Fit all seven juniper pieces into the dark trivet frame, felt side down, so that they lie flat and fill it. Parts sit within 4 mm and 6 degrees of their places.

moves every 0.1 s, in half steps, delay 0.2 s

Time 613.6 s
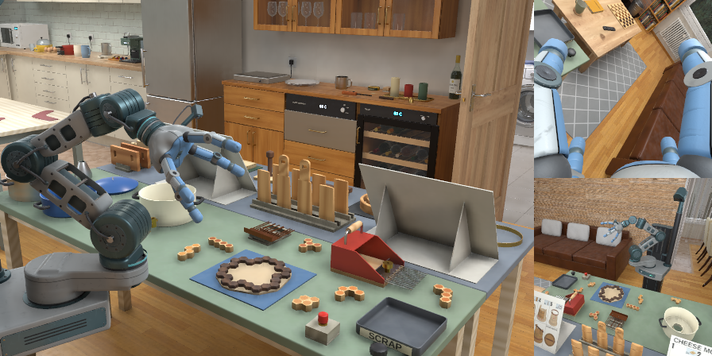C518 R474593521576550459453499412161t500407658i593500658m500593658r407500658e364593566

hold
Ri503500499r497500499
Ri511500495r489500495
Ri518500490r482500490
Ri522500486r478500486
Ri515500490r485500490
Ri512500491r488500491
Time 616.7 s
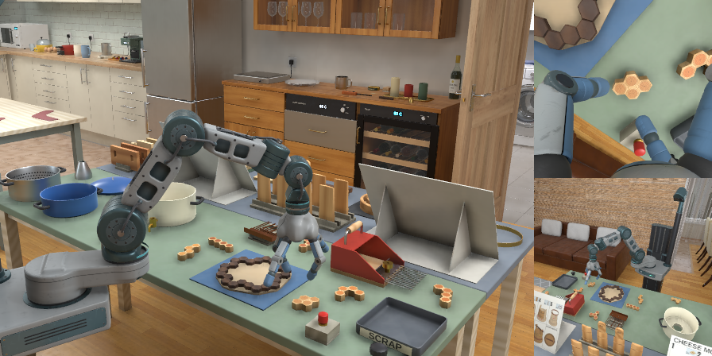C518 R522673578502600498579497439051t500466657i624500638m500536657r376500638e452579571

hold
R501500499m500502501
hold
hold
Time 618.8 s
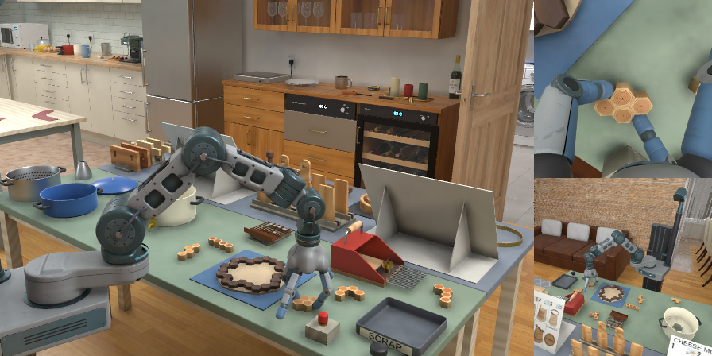C518 R527689574500600500581500442039t500472658i624500638m500530658r376500638e464589568

Rt500505497i498500502m500492496r502500502
R500494500i494500505m500491496r506500505
R500482500t500506498i493500506m500490497r507500506
R497464500500504500500i493500506r507500506
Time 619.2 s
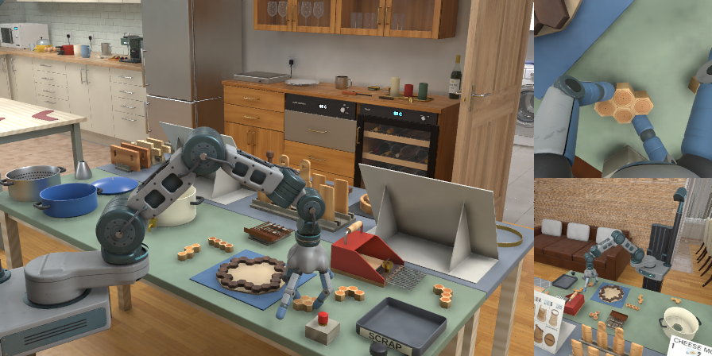C518 R527689574500600500581500442037t500473657i622500640m500529657r378500640e464589568

R492450506500508500500i493500505r507500505
R467446530500514500500t500506498i493500505r507500505
R439450555500522500500
R415466574500528500500i494500504r506500504
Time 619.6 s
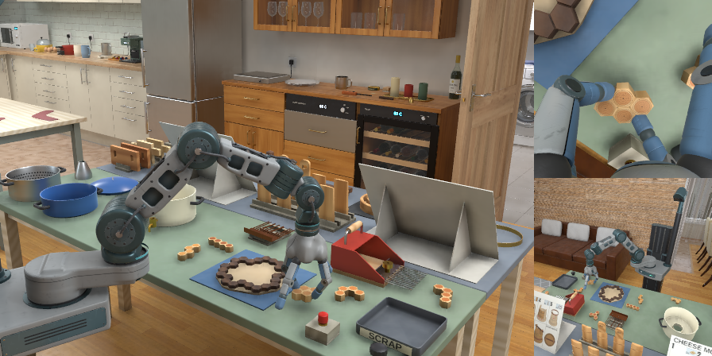C518 R525681575500600500579500439037t500473658i614500647m500529658r386500647e461586568

R407486580499530501500
R410504580499528501500i495500503r505500503
R419514573500526500500
R443524550501518501500
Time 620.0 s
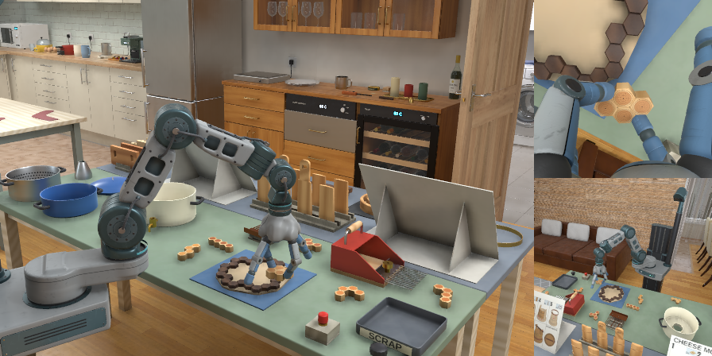C518 R507675591500600500565500424037t500473658i608500651m500529658r392500651e447576576

R467530527500508503500i497500501m500491496r503500501
R488522510
R497506503500500500500i497500501r503500501
hold
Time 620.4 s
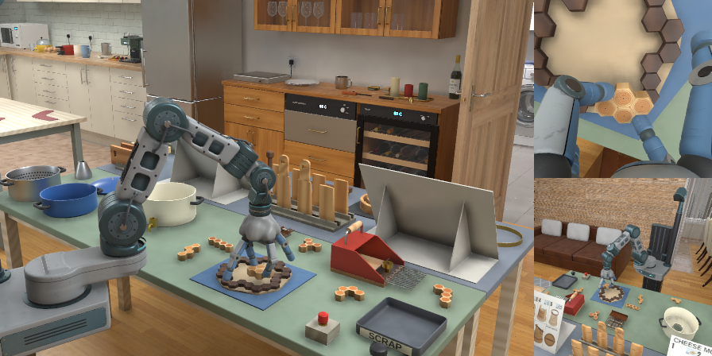C518 R496680600500600500556500417037t500473658i604500652m500529658r396500652e440574583

R500500500
hold
R497502503501500501500
R496504504
R497506503
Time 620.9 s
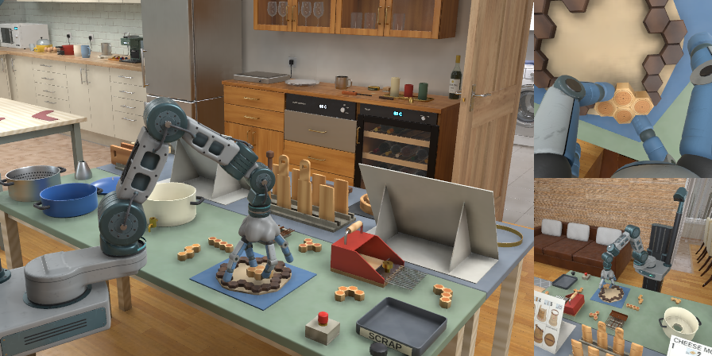C518 R496681600500600500556500417037t500473658i602500653m500529657r398500653e440574583

R499506501
R500510500
R500514500
R500514500
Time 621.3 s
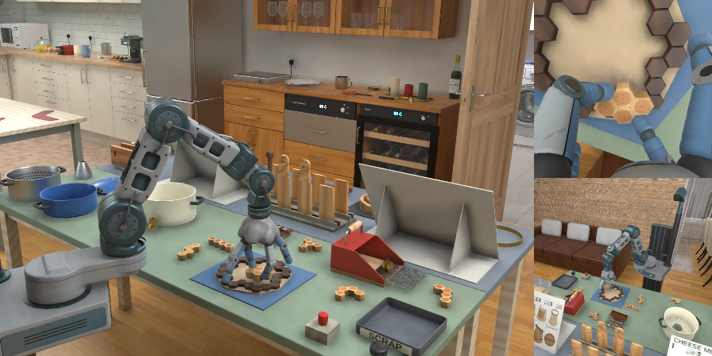C518 R496682601500600500556500417037t500473658i602500653m500529657r398500653e440574583

R500512500
R500508500
hold
hold
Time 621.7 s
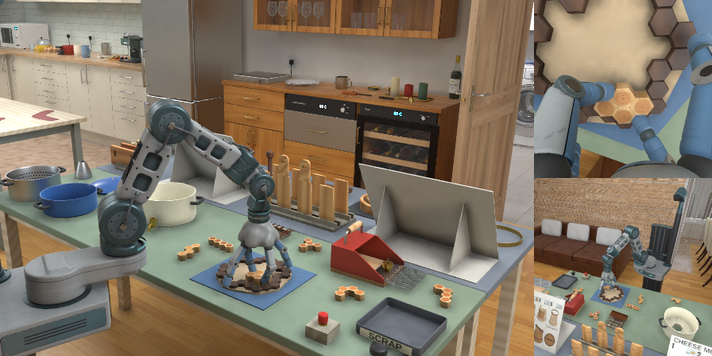C518 R496685601500600500556501417037t500473658i602500653m500529657r398500653e442575584

hold
R501502499t500503499m500495499
Rt500499500m500501500
R500502500t500498500m500502500
Rt500496500m500504500
Rt500493500i506500497m500505500r494500497
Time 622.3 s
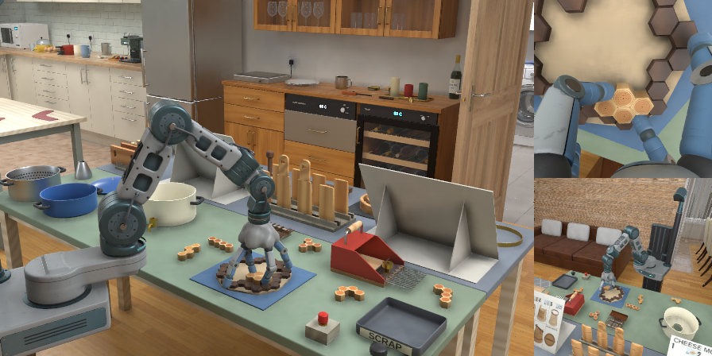C518 R496686601500600500556500417039t500472658i602500653m500530658r398500653e442575584

Rt500495500i512500493m500502500r488500493
Ri513500491r487500491
R500494500t500506500i517500487m500494500r483500487
R500476500
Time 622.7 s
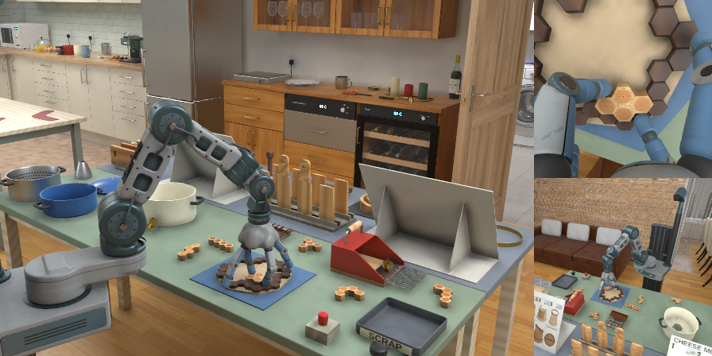C518 R496686601500600500556500417049t500466658i607500651m500534658r393500651e442575584

R496460504t500502499m500497499
R484452515500496500500t500505498i501500500m500492497r499500500
R467454532500490500500t500501500i501500499m500498500r499500499
R440468559500482500500
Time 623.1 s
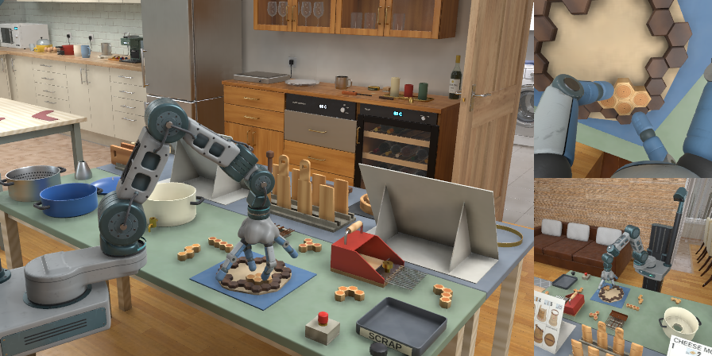C518 R495681601500600500556500417039t500471658i623500639m500529658r377500639e440574583

R418482580499476501500
R407490589499470501500e446488523
R407496589500466500500
R409500587500466500500
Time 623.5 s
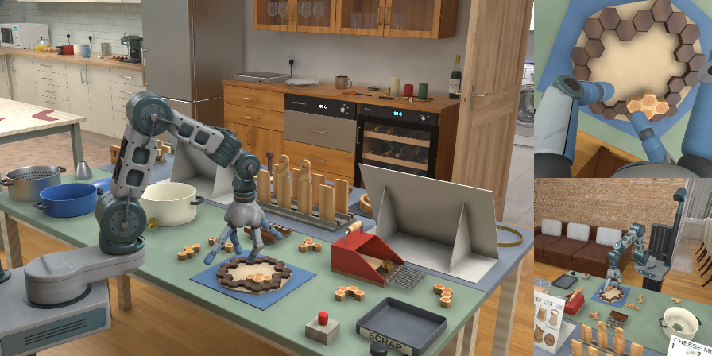C518 R484674613500600500565500424036t500472658i624500638m500527658r376500638e428570587

R408500592500466500500
R408502592500466500500
R407506589500468503500
R413514586500472503500
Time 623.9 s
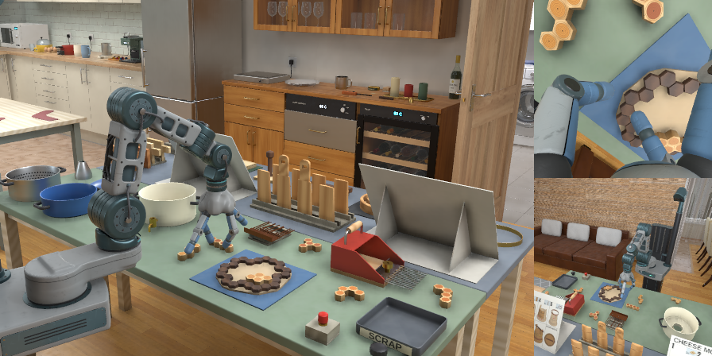C518 R461673635501600500584499446036t500472658i624500638m500527658r376500638e415569595

R425526575500476500500
R451538547500484500500
R474540522501492501500
R492524506
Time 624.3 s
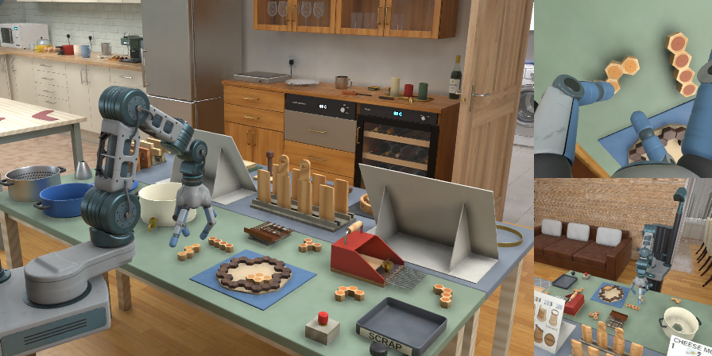C518 R445677651500600499593499462036t500472658i624500638m500527658r376500638e411569603

R499506501
hold
hold
hold
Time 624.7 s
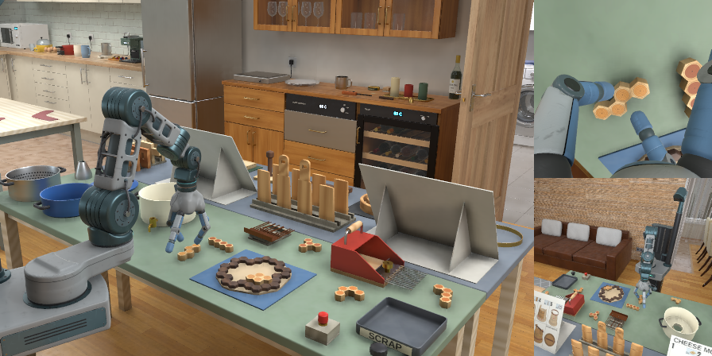C518 R441682654500600500594500466036t500472658i624500638m500527658r376500638e412571607

R501518499
R501534499
R501534499
R499524499
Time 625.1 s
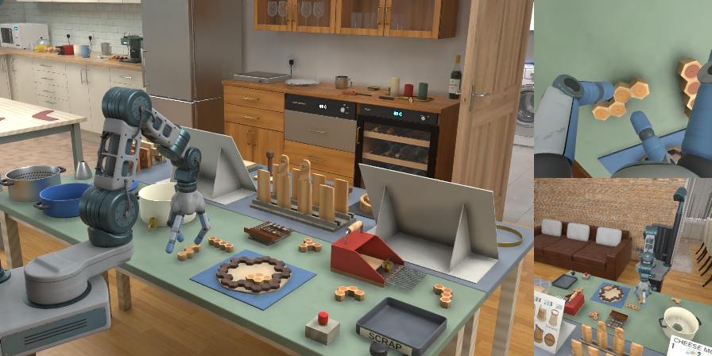C518 R441683654500600500594500466036t500472658i624500638m500527658r376500638e413571608

R499514499
hold
hold
hold
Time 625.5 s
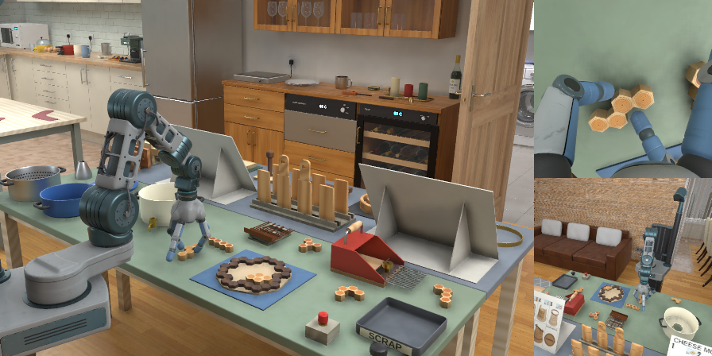C518 R441689654500600500594500466036t500472658i624500638m500527658r376500638e415572611

R500500500t500506500m500494500
R500502500
Rt500506500m500494500
Rt500506500m500494500
Rt500506500m500494500
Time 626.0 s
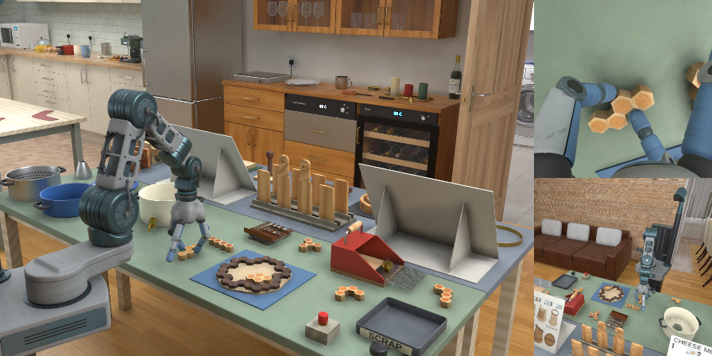C518 R441689654500600500594500466028t500477658i624500638m500524658r376500638e415573611

Rt500502499m500497499
Rt500504497i498500502m500493496r502500502
R500494500t500505497i494500505m500491495r506500505
R500482500t500507497i493500506m500490495r507500506
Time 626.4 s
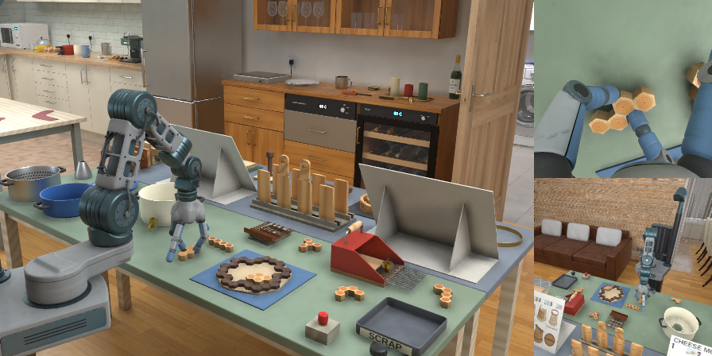C518 R441689654500600500594500466022t500480659i624500638m500521659r376500638e415573611

R501464499500496500500i493500506r507500506
R507452493500490500500i493500505m500491496r507500505
R527444468500478500500t500506498i493500505r507500505
R551446441500468500500
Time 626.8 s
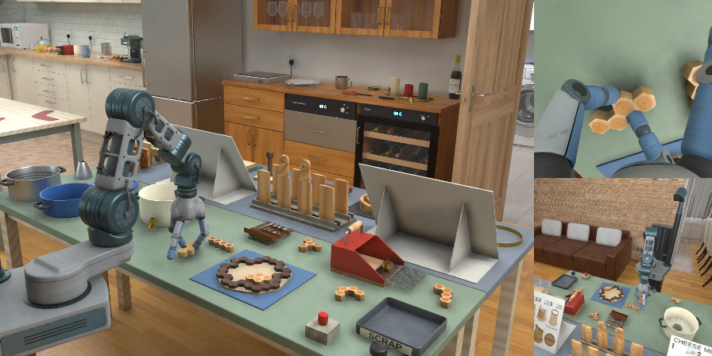C518 R441685653500600500594500467021t500480657i618500644m500520658r382500644e413571609

R569462419500458500500i493500504r507500504
R577480408500452500500
R581492403499450501500i494500504r506500504
R582500402497450500500i494500503r505500503
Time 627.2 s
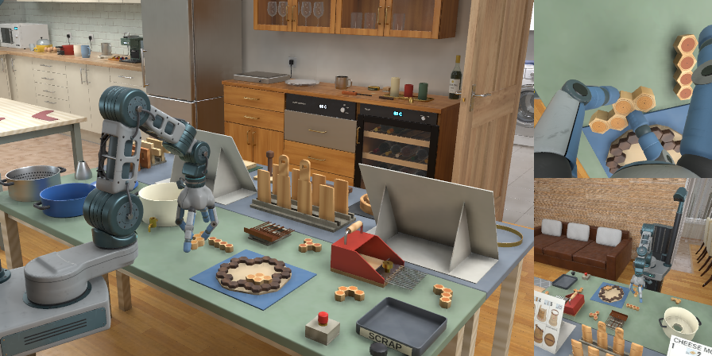C518 R451675642500600500599500489021t500480658i610500649m500520658r390500649e414569596

R578510409499456499500
R569516419500464500500
R546526444500478500500
R524532471499488499500
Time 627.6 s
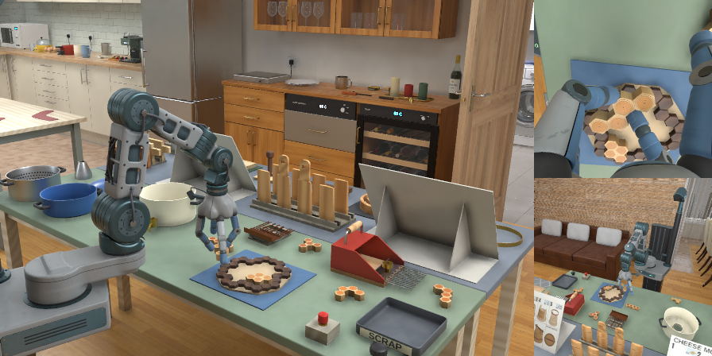C518 R470675619500600500596500528021t500480658i602500653m500520658r397500653e425569583

R509522490
hold
hold
hold
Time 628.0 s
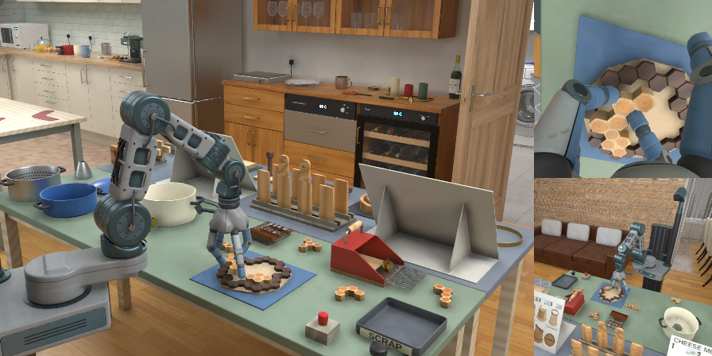C518 R475680613500600500593501536021t500480658i602500653m500520658r397500653e429570583

hold
hold
R497502500499498499500
R496504502496496499500
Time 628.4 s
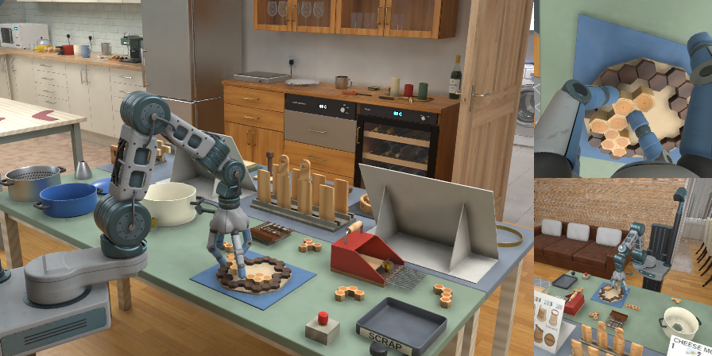C518 R475680613500600500593500536021t500480658i602500653m500520658r397500653e428570583

R497506503
R501506501
R501510499
R501514499
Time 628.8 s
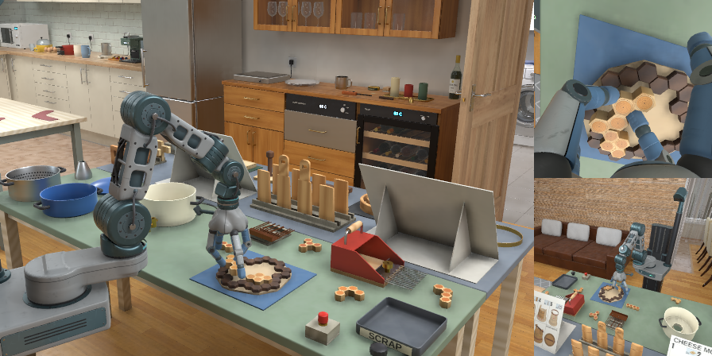C518 R475681614501600498593500538021t500480658i602500653m500520658r397500653e429570584

R500518500
R500518500
R499512499
hold
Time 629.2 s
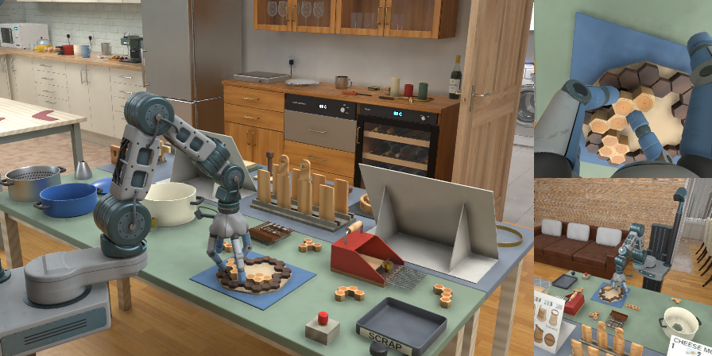C518 R475685614501600498593500538021t500480658i602500653m500520658r397500653e431571585

R500500500
hold
Rt500505498m500493497
R500500500t500502499m500498499
R500502500t500499500m500501500
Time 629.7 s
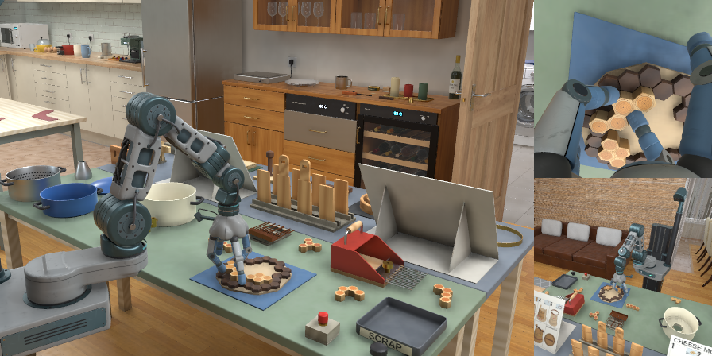C518 R475685613501600498593500538021t500480658i602500653m500520658r397500653e431571586

Rt500496500m500503500
Rt500495500m500505500
Rt500494500i511500494r490500494
Rt500497500i516500490r486500491
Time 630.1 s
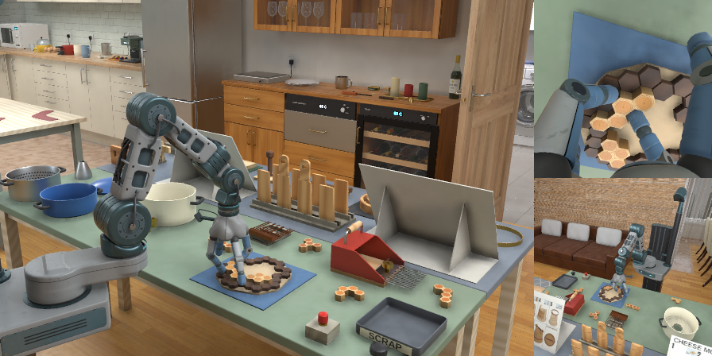C518 R475686614501600498593500538026t500478658i602500653m500523658r397500653e431571586

R500498500t500496500i517500489m500504500r486500490
R500482500t500486500i512500491m500515500r488500490
R497462500i508500493r491500493
R485452505500496500500
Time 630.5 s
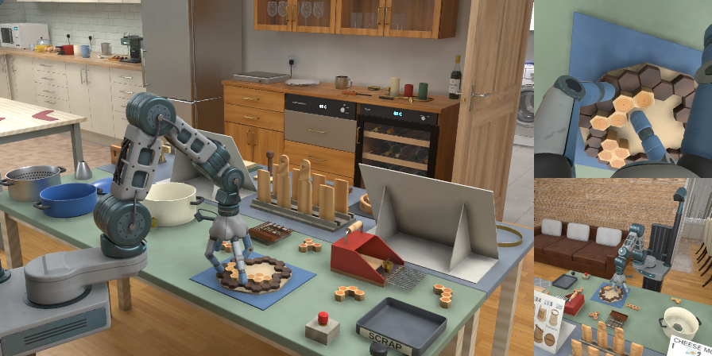C518 R475685613500600498593500538037t500472658i617500644m500528658r384500645e431571586

R467454513500492500500m500504499
R434466521499488501500r499500499
R406478531499482501500i501500499
R390488537500476503500
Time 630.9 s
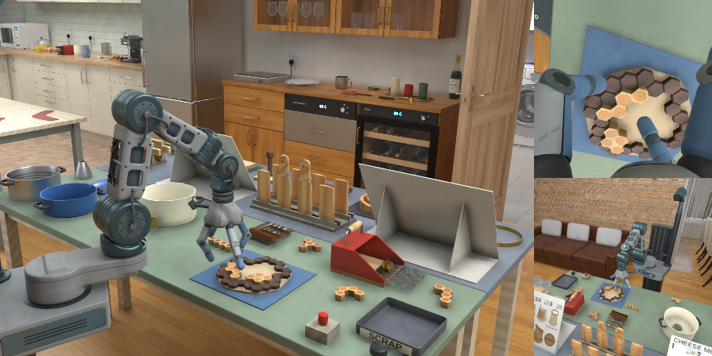C518 R470676615501600498591500541061t500460658i623500639m500540658r376500639e424569582

R386494539500472503500e445496480
R387498540501472501500
R387500543501470501500
R387500548500468503500
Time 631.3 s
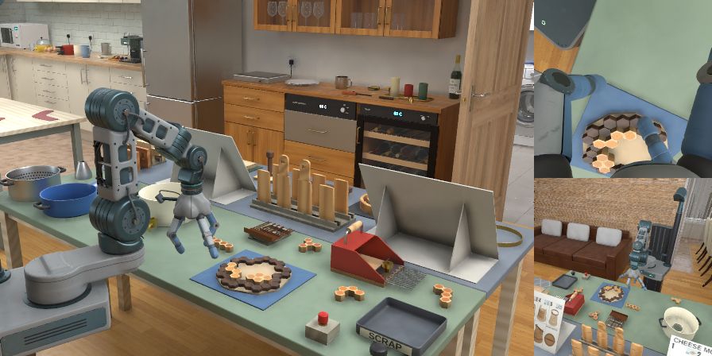C518 R446673623501600498582500557062t500460658i624500639m500540657r376500638e410567578

R390500554500466503500
R396500559500466503500
R399500565501466501500
R404500572501466501500
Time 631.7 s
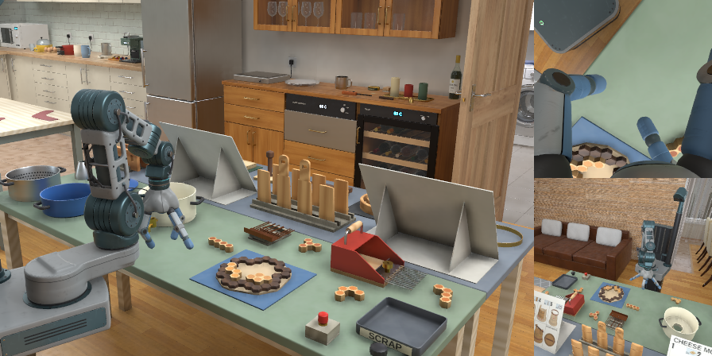C518 R419673636501600499563501577062t500460658i624500639m500540657r376500638e401567580

R405500576501466501500
R410500583501468501500
R414500584501470501500
R417502587501470501500
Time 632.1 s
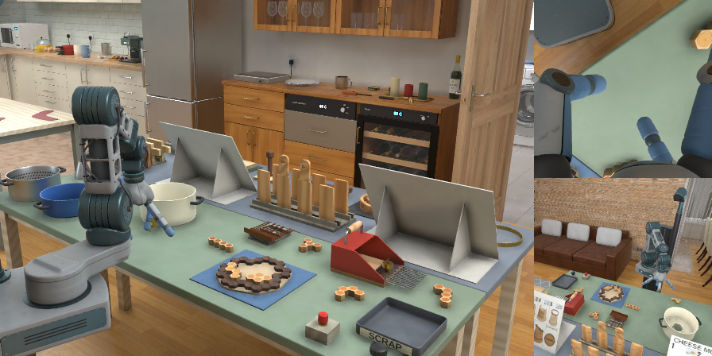C518 R401673650501600499545500590062t500460658i624500638m500540657r376500638e398567589

R417506587501472501500
R421516582501476501500
R432524574501482501500
R457534550501488501500
